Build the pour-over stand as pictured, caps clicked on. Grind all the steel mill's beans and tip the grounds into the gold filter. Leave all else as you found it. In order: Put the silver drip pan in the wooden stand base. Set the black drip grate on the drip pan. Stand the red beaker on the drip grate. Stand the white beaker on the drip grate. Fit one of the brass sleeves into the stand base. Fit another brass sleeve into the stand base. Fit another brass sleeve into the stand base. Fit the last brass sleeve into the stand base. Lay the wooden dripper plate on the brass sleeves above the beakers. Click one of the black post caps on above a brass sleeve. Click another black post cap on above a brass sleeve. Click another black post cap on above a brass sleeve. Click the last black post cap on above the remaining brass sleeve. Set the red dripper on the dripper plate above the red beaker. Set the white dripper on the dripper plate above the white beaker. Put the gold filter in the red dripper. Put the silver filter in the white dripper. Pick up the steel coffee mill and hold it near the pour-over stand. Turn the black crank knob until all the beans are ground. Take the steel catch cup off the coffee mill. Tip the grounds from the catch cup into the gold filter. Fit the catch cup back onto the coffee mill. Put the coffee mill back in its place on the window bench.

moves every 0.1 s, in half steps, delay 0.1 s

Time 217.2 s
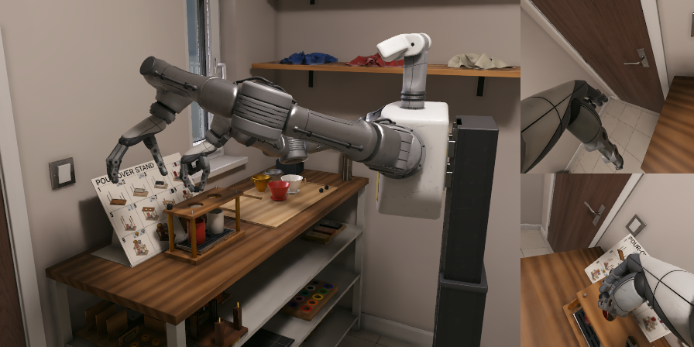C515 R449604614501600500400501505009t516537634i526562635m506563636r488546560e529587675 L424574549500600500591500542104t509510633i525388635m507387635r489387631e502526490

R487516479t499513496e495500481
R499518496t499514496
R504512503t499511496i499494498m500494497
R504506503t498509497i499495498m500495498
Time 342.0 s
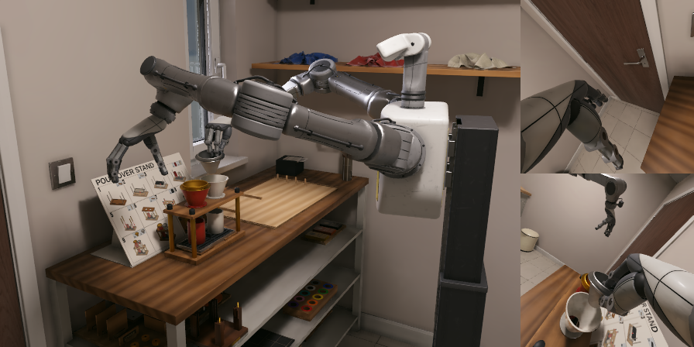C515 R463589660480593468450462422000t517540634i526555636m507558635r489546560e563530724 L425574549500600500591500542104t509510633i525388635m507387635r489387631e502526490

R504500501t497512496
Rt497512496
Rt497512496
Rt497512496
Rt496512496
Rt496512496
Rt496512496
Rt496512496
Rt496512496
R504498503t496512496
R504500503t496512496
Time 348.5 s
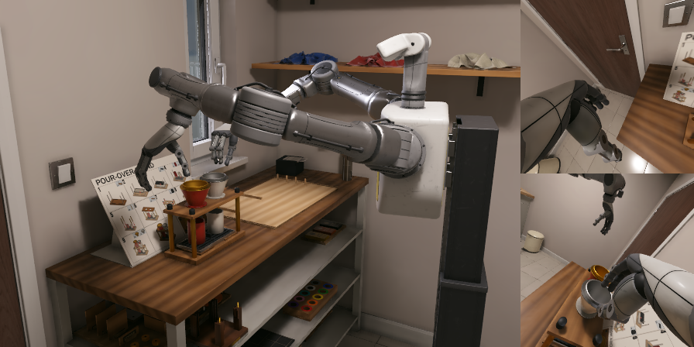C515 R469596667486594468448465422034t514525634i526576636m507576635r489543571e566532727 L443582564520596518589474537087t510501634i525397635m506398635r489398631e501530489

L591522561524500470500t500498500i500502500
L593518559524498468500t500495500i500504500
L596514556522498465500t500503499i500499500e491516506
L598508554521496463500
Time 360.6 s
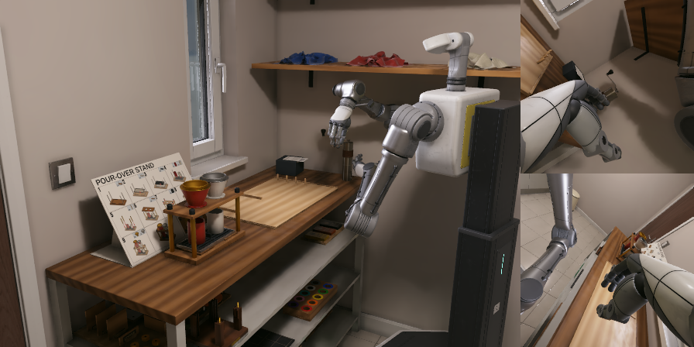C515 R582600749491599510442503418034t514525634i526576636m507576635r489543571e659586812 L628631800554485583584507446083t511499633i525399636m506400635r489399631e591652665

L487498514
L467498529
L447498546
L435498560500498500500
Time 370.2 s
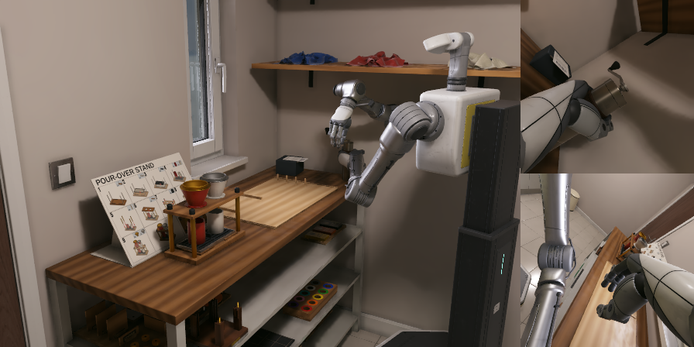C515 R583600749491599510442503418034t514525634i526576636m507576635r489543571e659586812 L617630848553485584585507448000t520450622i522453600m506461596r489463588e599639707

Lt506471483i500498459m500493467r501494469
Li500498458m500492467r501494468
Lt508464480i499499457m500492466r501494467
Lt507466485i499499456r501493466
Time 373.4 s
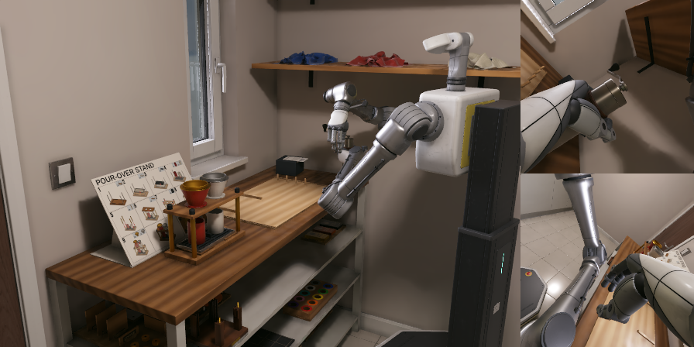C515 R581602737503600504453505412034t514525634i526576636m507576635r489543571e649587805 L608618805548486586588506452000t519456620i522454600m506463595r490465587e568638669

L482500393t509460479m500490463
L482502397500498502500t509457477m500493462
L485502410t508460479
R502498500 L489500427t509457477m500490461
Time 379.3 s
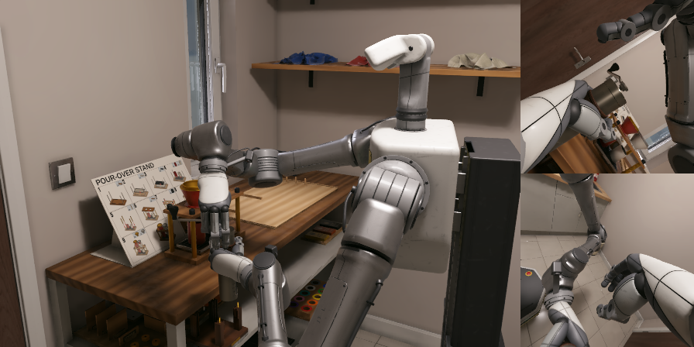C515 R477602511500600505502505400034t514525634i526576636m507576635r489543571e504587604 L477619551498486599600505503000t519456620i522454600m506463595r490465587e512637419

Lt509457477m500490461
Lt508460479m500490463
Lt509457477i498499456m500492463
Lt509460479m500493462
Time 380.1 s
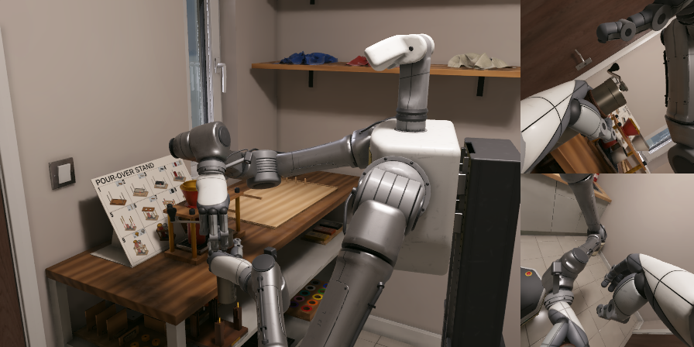C515 R476602509500600505503505400034t514525634i526576636m507576635r489543571e503586601 L477619549497486599600505503000t519456620i522454600m506463595r490465587e512636415

Lt509457476m500490461
Lt509460479i499499456m500490463
Lt509457477m500492462
R504494501 L504494501t508460479m500493462
R504484501e500486500 L504482501t509457477m500490461e496484501
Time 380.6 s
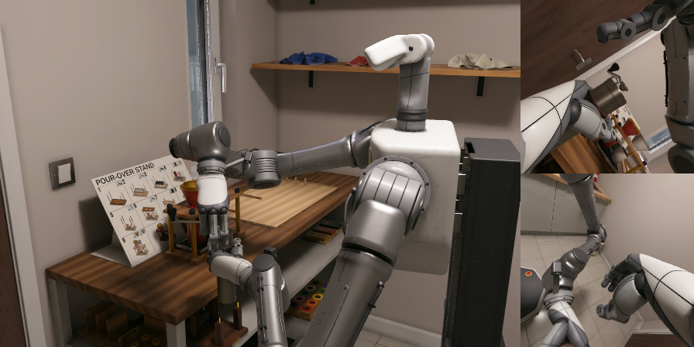C515 R476602509500600505503505400034t514525634i526576636m507576635r489543571e503586601 L477619550497486599600505503000t519456620i522454600m506463595r490465587e512636415

R504468503e500470500 L502468502t509460479m500490463e498468502
R504454503e500458500 L504454503t509457477m500492462e494454501
R504444501e498452498 L504444501t509460479m500493462e486448502
R504446501e498452498 L504444501t509457477m500490461e486448502
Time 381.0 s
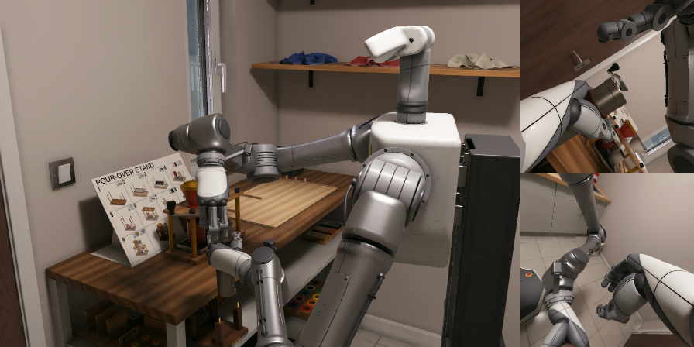C515 R476595509500600505503505400034t514525634i526576636m507576635r489543571e503578601 L477612550497486599600505503000t519456620i522454600m506463595r490465587e511629415

R504454501e500456500 L502452500t509460479m500493462r501492465e492452501
R504456503e500458500 L502456502t509457476m500491463e494454501
R504458503e500460500 L504458503t509460479m500492462e494456501
R504458501e500460500 L504456503t509457477m500490463e494456501
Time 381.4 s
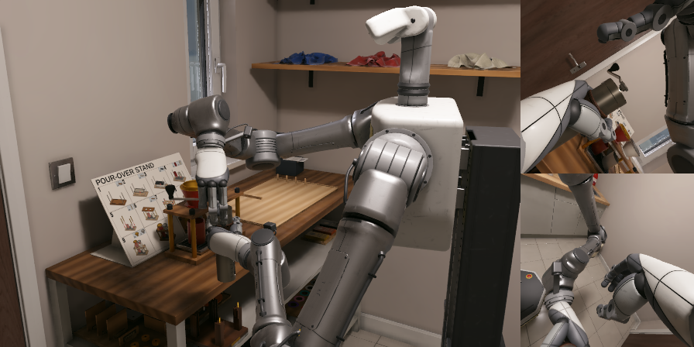C515 R476586509500600505503505400034t514525634i526576636m507576635r489543571e503571601 L477603550497486599600505503000t519456620i522454600m506463595r490465587e511621415

R504458501e500460500 L504456501t508460479m500491461e494456501
R504458501e500462500 L504458501t509457477m500491463r502492466e494456501
R504464501e502466500 L504464501t509460479m500492462e498460502
R504476503e504474501 L502474502t509457477m500491463e506466501
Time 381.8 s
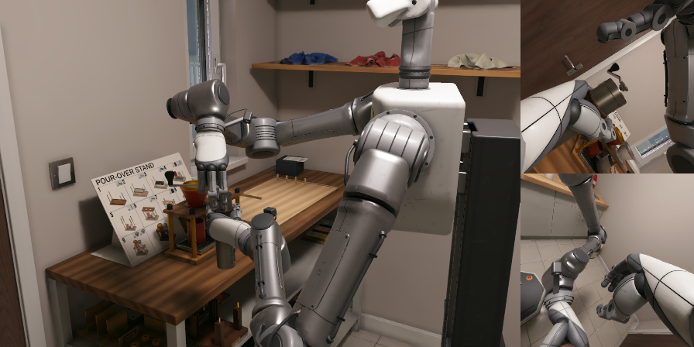C515 R476576509500600505503505400034t514525634i526576636m507576635r489543571e503560601 L477593550497486599600505503000t519456620i522454600m506463595r490465587e511611415

Lt509460479m500490461e504482501
Lt509457477
R502498500 L504500501t509460479m500493462
Lt509457477m500493464
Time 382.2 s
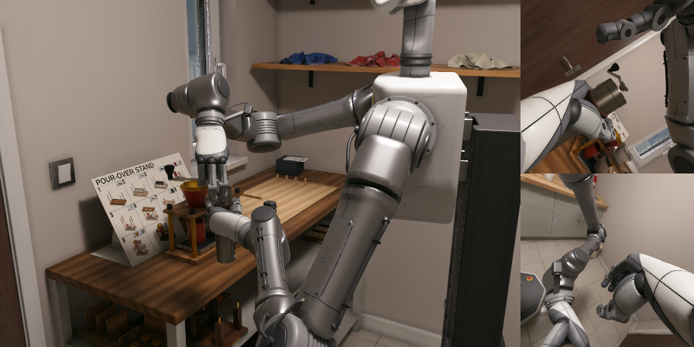C515 R477575509500600505503505400034t514525634i526576636m507576635r489543571e503559601 L477592550498486599600505503000t519456620i522454600m506463595r490466587e513609416

Lt509460479m500492462r503491466
L498500502t509457477m500491463
L481506507t509460479m500490461
R504498503 L459514515500500502500t509457477
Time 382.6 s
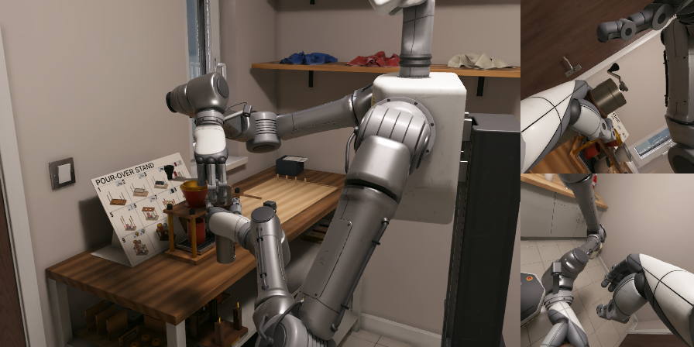C515 R476574509500600505503505400034t514525634i526576636m507576635r489543571e503559601 L476592550497486599600505503000t519456620i522454600m506463595r490465587e512609416

L435524521t509460479m500493462
L418526526499498504500t509457477m500493464
L405516532501498504500t509460479m500492462
L403502534t509457477m500491463
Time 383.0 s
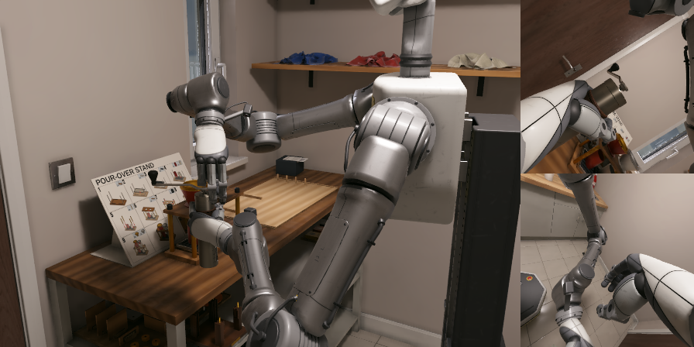C515 R476574509500600505503505400034t514525634i526576636m507576635r489543571e503559601 L461597554498485599600507504000t519456620i522454600m506463595r490465587e507610423

L400488535500498502500t509460479m500490461
L403478534499498504500t509457477
L405470532t509460479m500493462
L414468527t509457476m499493464
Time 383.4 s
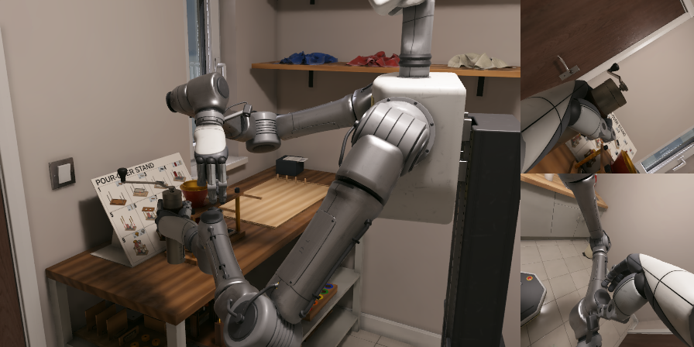C515 R476574509500600505503505400034t514525634i526576636m507576635r489543571e503559601 L442596561498483599600509504000t519456620i522454600m506463595r490465587e499607431

L433470523t509460479m499492462
L452476516t509457477m500491463
L470484509498498502500t508460479m500490461
L483490507t509457477m500490462
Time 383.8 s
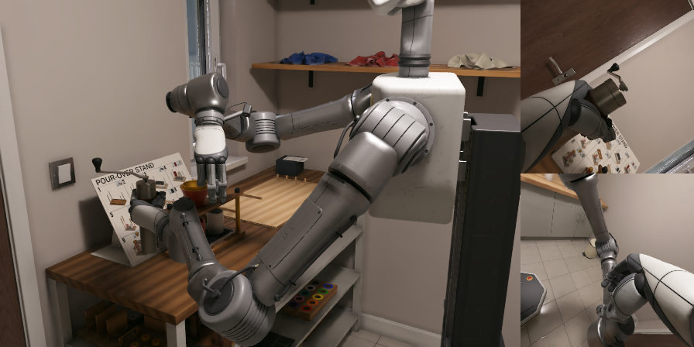C515 R476574509500600505503505400034t514525634i526576636m507576635r489543571e503559601 L426591565498483599599510504000t519456620i522454600m506463595r490465587e488601438

L493494505t509460479m500493462
Lt509457477m500493464
Lt509460479m500492462r502492465
Lt509457477m500491463
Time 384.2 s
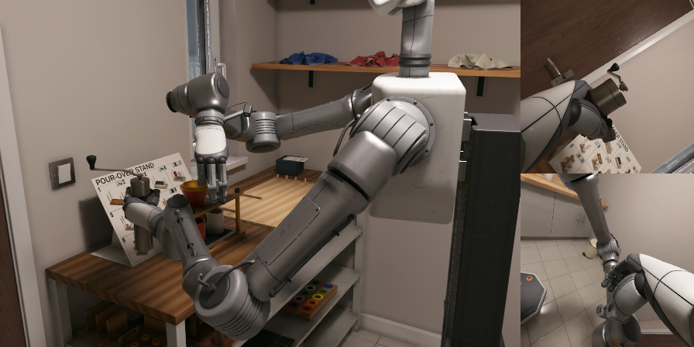C515 R476574509500600505503505400034t514525634i526576636m507576635r489543571e503559601 L424590566497483599599510504000t519456620i522454600m506463595r490465587e488600439

Lt509460479m500490461
Lt509457476m500490462
Lt509460479m500493462
L504496501500500500500t509457477m500493464
Rt499498501i499504501m500497499 Lt508460479m500492462
Rt498488502i497515502m499484489 Lt509457477m500491463
Rt496476501i494527501m499474470 Lt509460479m500490461
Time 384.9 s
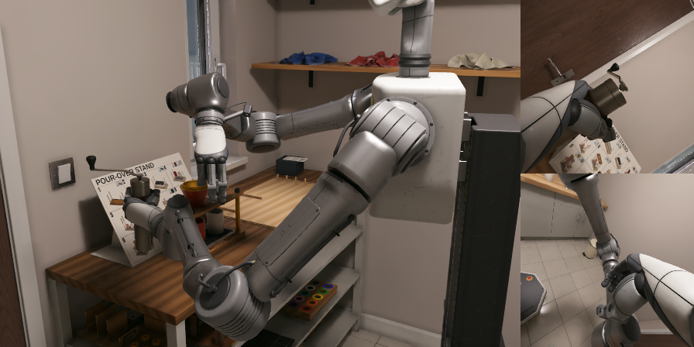C515 R476574509500600505503505400038t514521635i525582637m506569632r489543571e503559601 L424590566497483598599510505000t519456620i522454600m506463595r490466587e488600439

Rt495471498i493529497m500478457 Lt509457477m500490462
Rt497477497i494520496m501491462 Lt509460479m500493462
Ri496509497m501498481 Lt509457477m500493464
Rm501498492 Lt509460479m500492462
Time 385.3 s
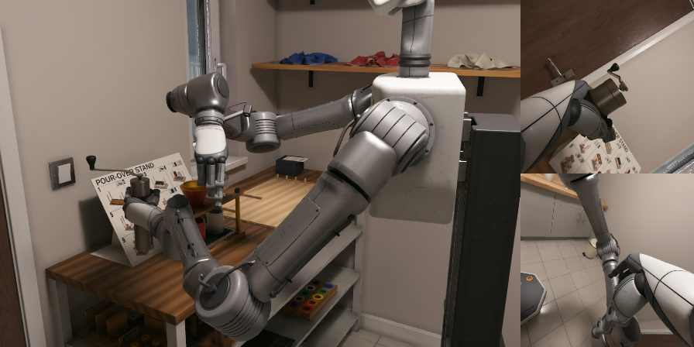C515 R476574509500600505503505400073t509491633i517612634m506548585r489543571e503559601 L424590566497483598599510505000t519456620i522454600m506463595r490466587e488600439

Rm500499495 Lt509457476m500491463
Lt509460479m500490461
Lt509457477m500490462
Lt508460479m500493462
Lt509457477m500493464
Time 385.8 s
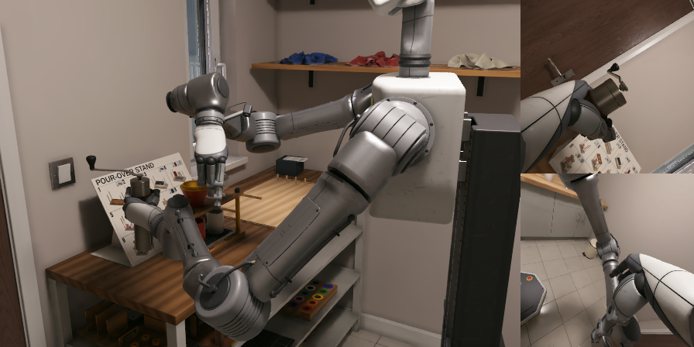C515 R476574509500600505503505400073t509490633i516612634m506547580r489543571e503559601 L424590566497483598599510505000t519456620i522454600m506463595r490466587e488600439

Lt509460479m500492462
Lt509457477m500491463
Lt509460479m500490461
Lt509457477
Lt509460479m500493462
R504498501e499486508 Lt509457476m499493464
Re495452526 Lt509460479m499492462
Re495420540 Lt509457477m500491463
Re497406540 Lt508460479m500490461
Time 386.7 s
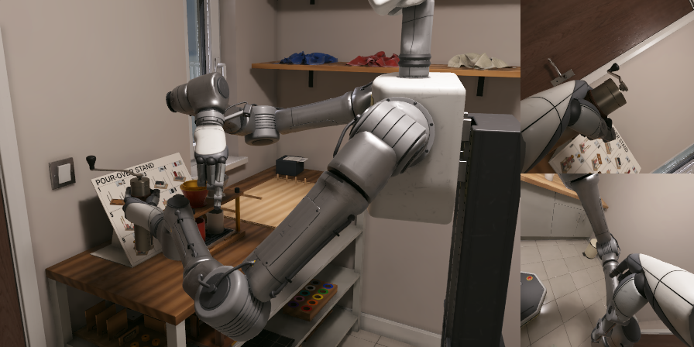C515 R476574509500600505503505400073t509490633i516612634m506547580r489543571e502549606 L424590566497483598599510505000t519456620i522454600m506463595r490466587e488601439

Re499402530 Lt509457477m500490462
Re500402522 Lt509460479m500493462
Re503404515 Lt509457477m500493464e503504509
R504498501e507406507 Lt509460479m500492462
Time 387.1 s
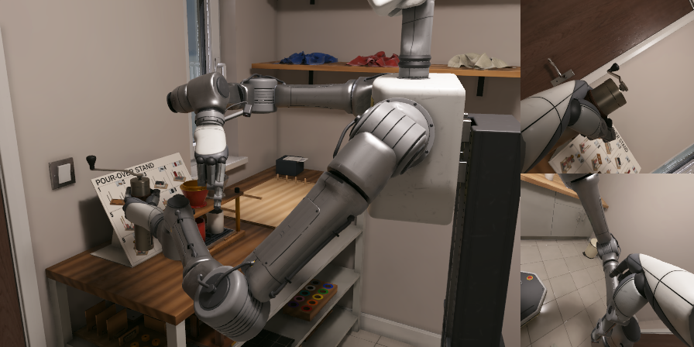C515 R476574509500600505503505400073t509490633i516612634m506547580r489543571e502533610 L424590566497483598599510505000t519456620i522454600m506463595r490466587e488601439

Re508414501 Lt509457477m500491463
Re506444499 Lt509460479m500490461
Lt509457476m500490462
L502498502t509460479m500493462
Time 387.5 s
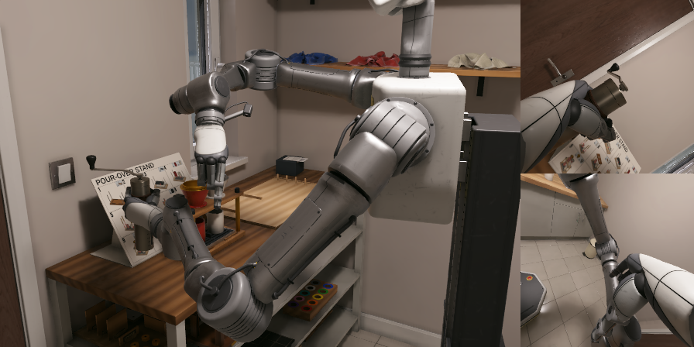C515 R476574509500600505503505400073t509490633i516612634m506547580r489543571e504515610 L424590566497483598599510505000t519456620i522454600m506463595r490466587e489601440

Lt509457477m500493464
Lt508460479m500492462
Lt509457477m500491463
Lt509460479m500490461
Lt509457477m500490462
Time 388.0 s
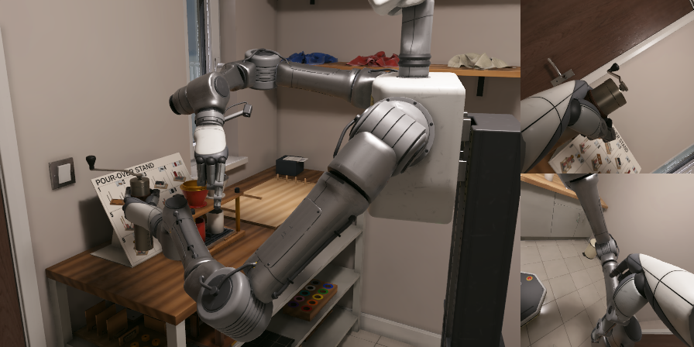C515 R476574509500600505503505400073t509490633i516612634m506547580r489543571e504515610 L424590566497483598599510505000t519456620i522454600m506463595r490466587e489601440

Lt509460479m500493462
Lt509457477m500493464
Lt509460479m500492462
Lt509457476m500491463r501492465
Lt509460479m500490461
Lt509457477m500490462
Lt508460479m500493462
Lt509457477m500493464
Lt509460479m500492462r502491466
Lt509457477m500490463
Lt509460479m500490461
Lt509457477
Lt509460479m500493462
R501496494494502499500t501505501i500492502 Lt509457477m500493464
R495490481480508498500t501508501i500489502 Lt509460479m500492462
R491484470468512496500t502510501i500487501 Lt509457477m500490463
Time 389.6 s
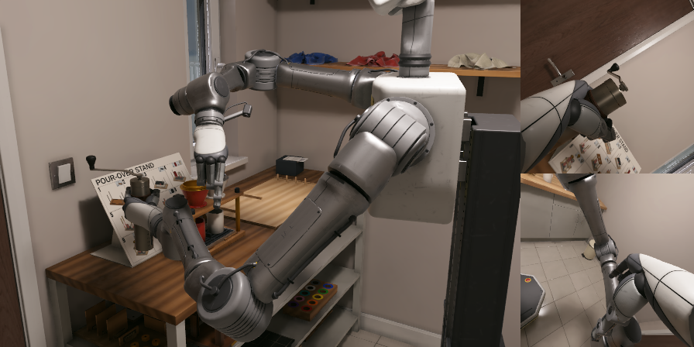C515 R476574507501600499500499400065t509495634i516605636m506547580r489543571e504517611 L424590566497483598599510505000t519456620i522454600m506463595r490466587e489601440

R488480465462516497500t502510500i500490500 Lt509460479m500490461r503491466
R482476462458518497500t502509499i500491499 Lt509457477
R476468463454522496500t501509500i500491500 Lt509460479m500493462
R469460466450524495500t501509500i500490500 Lt509457477m500493464
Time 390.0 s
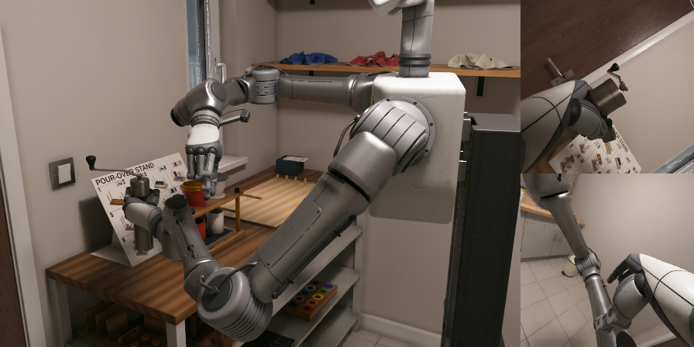C515 R471568498502595470487470405046t512507634i516591635m506547580r489543571e505530615 L424590566497483598599510505000t519456620i522454600m506463595r490466587e489601440

R464454473450526495500t502510500i500490500 Lt509460479m500492462
R459452481450528495500t502510500i500490500 Lt509457477m500490463
R453448490450528495500t502509500i500495500 Lt509460479m499490461
R451446500450528495500t500499500i500499500 Lt509457477
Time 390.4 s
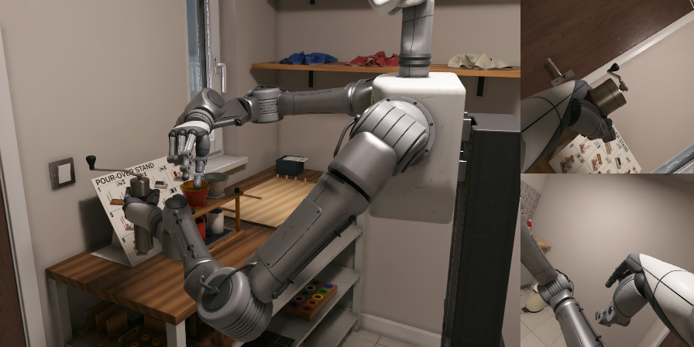C515 R462558492497579438469441426028t513519634i516580636m506547580r489543571e507546618 L424590566497483598599510505000t519456620i522454600m506463595r490466587e489601440

R448446509452530496500t500502500i501493499m500500499r500500499 Lt509460479m500493462
R446446517454532496500t500498500i500498500m500500501r500500501 Lt509457477m500493464
R444446527454532496500t500503500m500500501r500500501 Lt509460479m500492462
R443446535452532494500t500501500i499500500r500500501 Lt509457477m500490463
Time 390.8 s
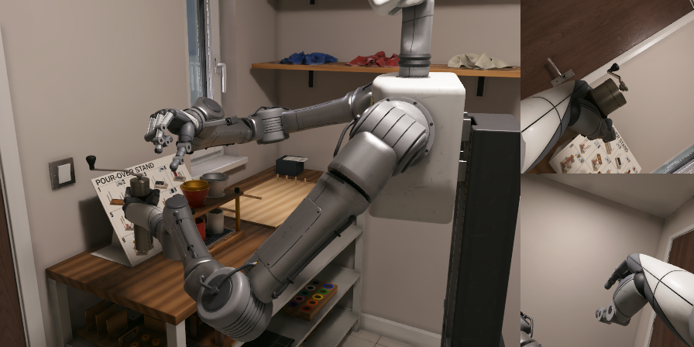C515 R451547494486558420455424453027t513519634i517577635m506547580r489543572e510557617 L424590566497483598599510505000t519456620i522454600m506463595r490466587e489601440

R442448543452532494500t501509499i501491498m500500498r500500498 Lt509460479m500490461
R445448549452532494500t500501500i499500500m500501500r500500499 Lt509457477m500490462r502491465
R448450556453532492500t500500501i500502500m500500501 Lt509460479m500493462
R451452560453530492500t500499501m500500501r500500501 Lt509457477m500493464
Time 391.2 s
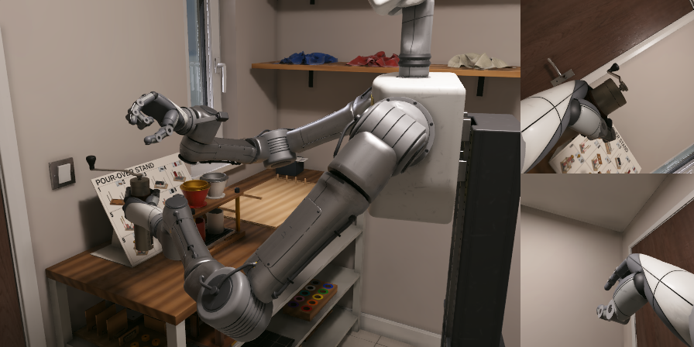C515 R436534504467527410443418496023t514523634i516576635m507547580r489543571e515577611 L424590566497483598599510505000t519456620i522454600m506463595r490466587e489601440

R456456565453528492500t500501500i500501500 Lt509460479m500492462
R462464566457526492500 Lt509457477m500490463
R463474562463526493500e516554442 Lt509460479m500490461
R461486558473528493500e509532459 Lt509457477m500490462
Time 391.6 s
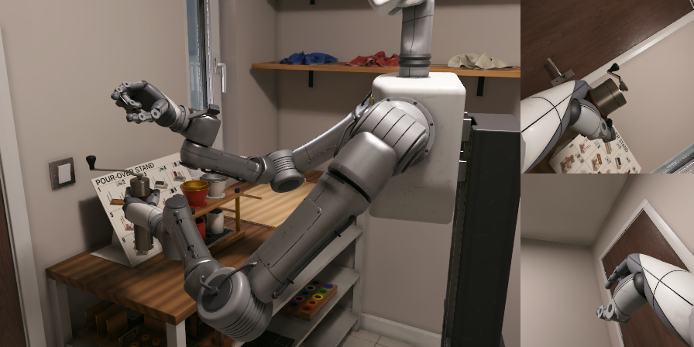C515 R426526517451503413440426531022t514524634i517577635m507547580r489543572e520590601 L424590566497483598599510505000t519456620i522454600m506463595r490466587e489601440

R455502561485532493500e503514482 Lt509460479m500493462
R454510567491536492500e499504494 Lt509457477m500493464
R452508579488540490500e497502491 Lt509460479m500492462
R451502585484542489500 Lt509457477m500490463
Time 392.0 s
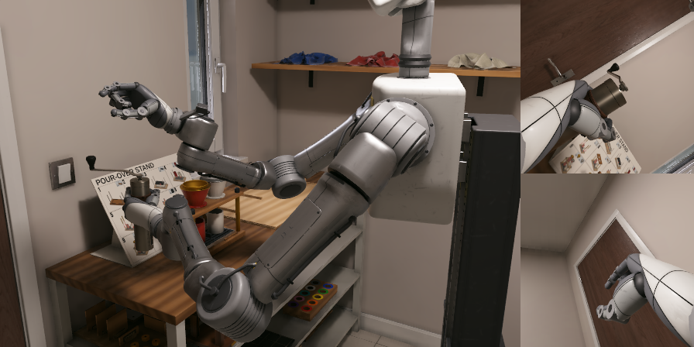C515 R414527532431498427446434552022t514524634i517577635m507547580r489543572e520592600 L424590566497483598599510505000t519456620i522454600m506463595r490466587e489602440

R452496587484544487500 Lt509460479m500490461
R451490583487544483500e476476486 Lt509457477m500490462
R447482572489542480500e460444505 Lt509460479m500493462
R440472552499538473500e446418507 Lt509457477m500493464
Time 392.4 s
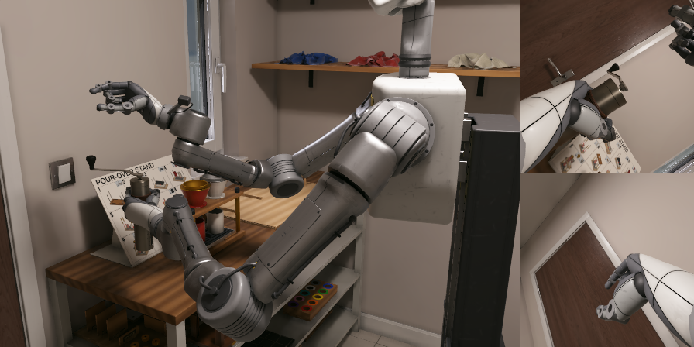C515 R402526550413501451458445573022t514524634i517577635m507547580r489543572e516587598 L424590566497483598599510505000t519456620i522454600m506463595r490466587e489601440

R432462527512528466500e438400497 Lt509460479m500492462
R433462500523514459500e437388489 Lt509457477m500490463
R438468481530504457500e445382490 Lt509460479m500490461
R449476477534496455500 Lt509457477
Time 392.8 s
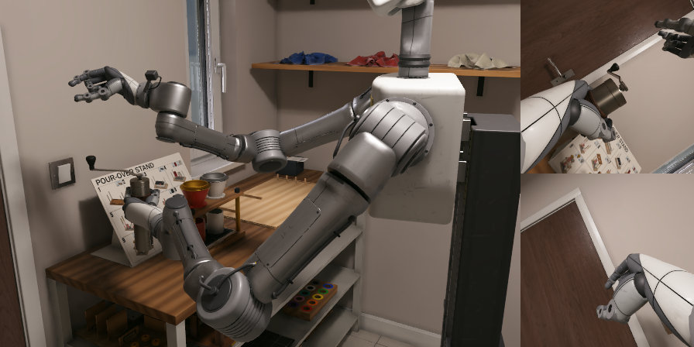C515 R387521553412530464453447571022t514524634i517577635m507547580r489543572e504566597 L424590566497483598599510505000t519456620i522454600m506463595r490466587e489601440

R459486479539490454500e462392485 Lt509460479m500493462
R468494484539486454500e471404481 Lt509457477m500493464
R478504488536484456500e476406484 Lt509460479m500492462
R487510496534482455500 Lt509457477m500490463
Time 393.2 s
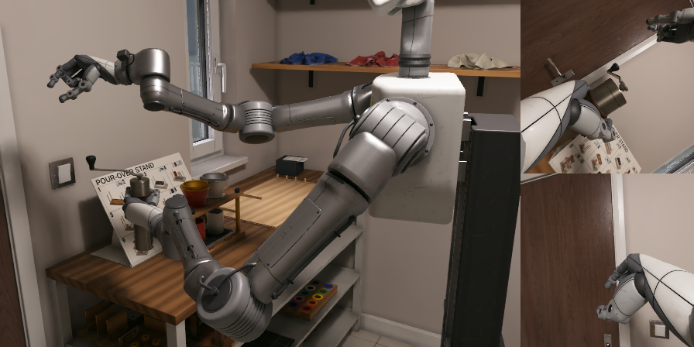C515 R379523549430564470431449552022t514524634i517577635m507547580r489543572e498546595 L424590566497483598599509505000t519456620i522454600m506463595r490466587e489602440

R496512501532478457500 Lt509460479m499490461
R505512507532476459500 Lt509457477
R512512510532472459500 Lt509460479m500493462
R518516513529468461500 Lt509457477m500492464
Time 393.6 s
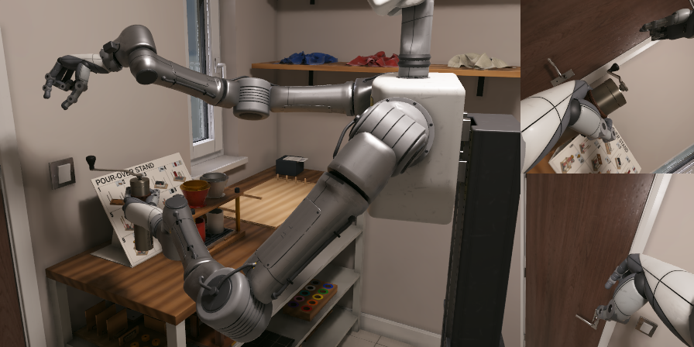C515 R379528551457588478411464528022t514524634i517577635m507547580r489543572e496530593 L424590566497483598599510505000t519456620i522454600m506463594r490466587e489602440

R524526514527466462500 Lt509460479m500492462r501491465
R530538515524462466500 Lt509457477m500490463
R534550516521458471500 Lt509460479m500490461
R535564522519456475500 Lt509457477m500490462
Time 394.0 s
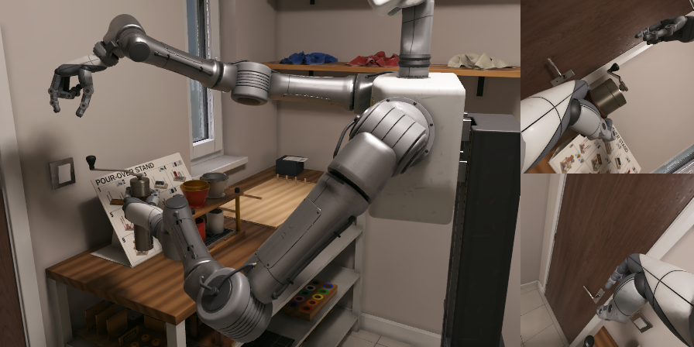C515 R384535553483598487402483502022t514524634i517577635m507547580r489543572e496523590 L424590566497483598599510505000t519456620i522454600m506463595r490466587e489602440

R536576527518456479500 Lt509460479m500493462
R534576528517458485500 Lt509457477m500492464
R528566525514466490500 Lt509460479m500492462r502491466
R519550518511476496500 Lt509457477m500490463
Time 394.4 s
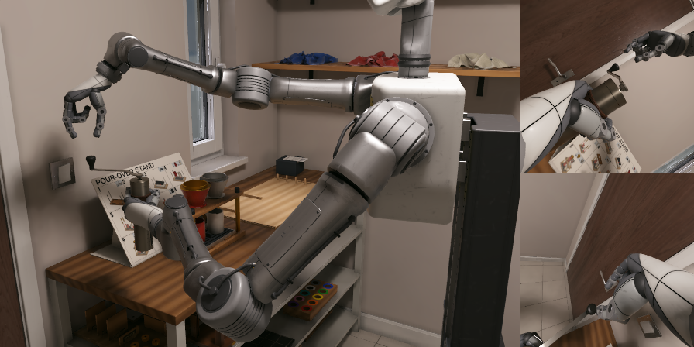C515 R391551559498600497405497470022t514524634i517577635m507547580r489543572e497527593 L424590566497483598599510505000t519456620i522454600m506463595r490466587e489601440

R513534508 Lt509460479m500490461
R508520501 Lt509457477m500490462
R506510501 Lt509460479m500493462
Lt509457477m500492464
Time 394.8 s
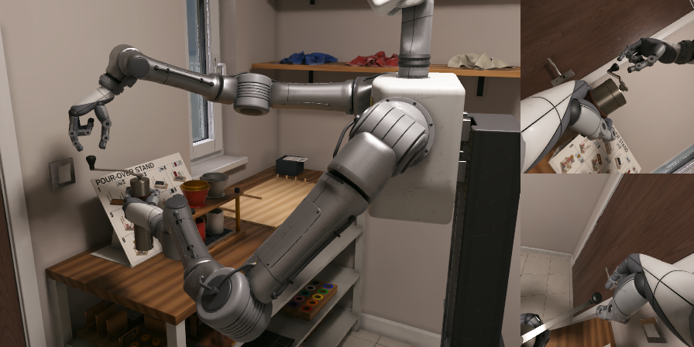C515 R392558561500600500407500463022t514524634i517577635m507547580r489543572e497531596 L424590566497483598599510505000t519456620i522454600m506463594r490466587e489601440

R506500501 Lt509460479m500492462
Lt509457477m500490463
Lt509460479m500490461
R506496501 Lt509457477m500490462
Lt509460479m500493462
Lt509457477m500492464
R508496501 Lt509460479m500492462r503491466
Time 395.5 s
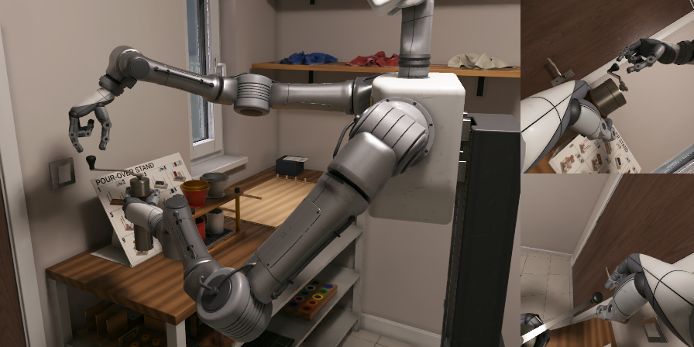C515 R392558561500600500407500463022t514524634i517577635m507547580r489543572e497532596 L424590566497483598599510505000t519456620i522454600m506463595r490466587e489601440

Lt509457477m500490463
Lt509460479m500490461
Lt509457477m500490462
Lt509460479m500493462
Lt509457477m500492464
R503508496 Lt509460479m500492462
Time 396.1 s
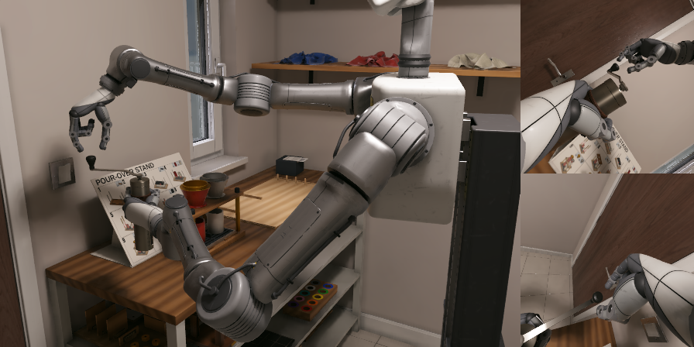C515 R392558561500600500407500463022t514524634i517577635m507547580r489543572e497532596 L424590566497483598599510505000t519456620i522454600m506463594r490466587e489601440

R499520494 Lt509457477m500490463
R499528494502500498500 Lt509460479m500490461
R501528496 Lt509457477m500490462
R504522499502500498500 Lt509460479m500493462
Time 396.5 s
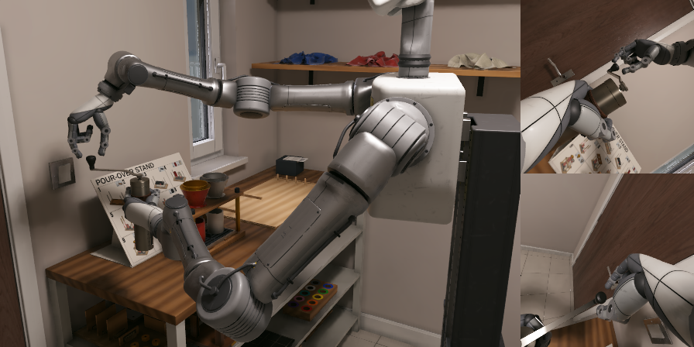C515 R391563560501600501407501463022t514524634i517577635m507547580r489543572e497534594 L424590566497483598599510505000t519456620i522454600m506463594r490466587e489601440

R506512501 Lt509457477m500492464
R506504501 Lt509460479m500492462r502491465
Lt509457477m500490463
Lt509460479m500490461
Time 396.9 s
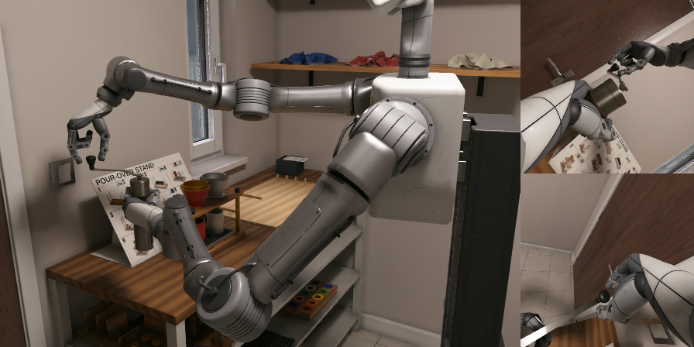C515 R391566560501600502407502463022t514524634i517577635m507547580r489543572e497535593 L424590566497483598599510505000t519456620i522454600m506463594r490466587e489601440

Rt500502500 Lt509457477m500490462
Rt501505500i500496500 Lt509460479m500493462
Rt501505500 Lt509457477m500492464
Rt501505500i500496500 Lt509460479m500492462
Rt501504500i500496500 Lt509457477m500490463
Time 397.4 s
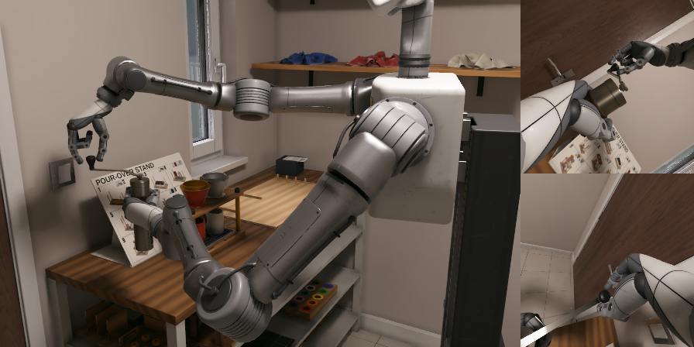C515 R391566560501600502407502463015t515529634i517574635m507547580r489543572e497535593 L424590566497483598599510505000t519456620i522454600m506463595r490466587e489601440

Rt501504500i500496500 Lt509460479m500490461
Rt500499500i500496500 Lt509457477
Ri500496500 Lt509460479m499493462
Ri500495500 Lt509457477m499492464
